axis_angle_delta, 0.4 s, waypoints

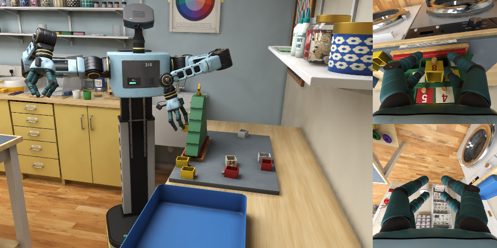R 424 -442 1180, 40 -12 -91, 30 95 0, 22, tips 18 -19 131, 19 20 131, -19 19 131, -19 -19 131. L 390 133 997, 22 29 -93, -79 61 0, 45, tips 19 31 131, 19 -30 131, -19 -26 133, -19 25 133. Base. Camera 1660 -269 1417, -91 30 -30, 31 95 2

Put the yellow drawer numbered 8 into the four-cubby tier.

right position: 0.0 0.2 0.1; rotation: -0.98 0.21 0.03 0.1; gripper: 2.3; ring: 0.0 0.0 0.0
left position: 1.8 1.8 0.8; rotation: -0.65 0.45 0.61 10.2; thumb: 0.0 0.0 0.0; index: 0.0 0.0 0.0; middle: 0.0 1.3 -0.3; ring: 0.0 -1.2 -0.3
base: 0.0 0.0 0.0
